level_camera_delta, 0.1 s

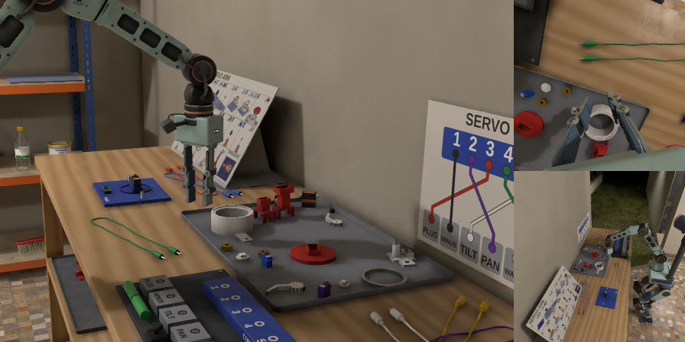R -125 430 1425, -1 100 0, -84 -1 55, 36. Base. Camera 540, 0 25 97, 100 -1 0

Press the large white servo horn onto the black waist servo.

R535505458500535500500 B500500500
